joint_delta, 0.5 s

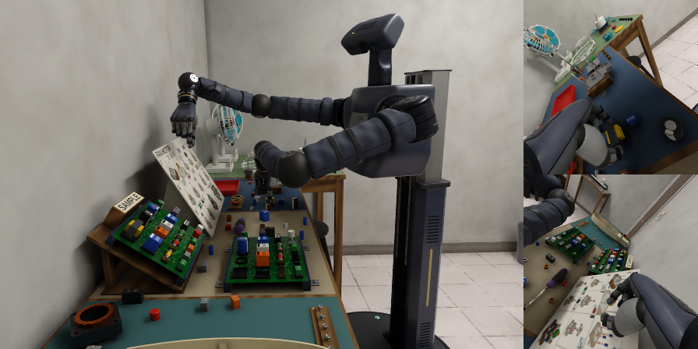R joints 95 24 -75 55 111 -82 -47, 646 -102 263, 0 0 -100, 18 98 0, 8, tips 15 31 124, 15 63 126, 7 44 74, -10 40 66, -21 39 59. L joints 70 2 -88 91 77 -56 -13, 374 -196 30, 0 0 -100, 16 99 0, 25, tips 15 -18 124, 15 -73 125, 7 -44 74, -10 -40 66, -21 -40 59. Torso joints 634. Base. Camera 593 1065 401, -15 -97 -21, -99 16 -3

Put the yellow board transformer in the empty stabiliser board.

R500499500500500500500500t500500500i500500500m500500501r500500501l500500500 L553545538550561458506483t501486498i502514498m500500495r500500495l501499496
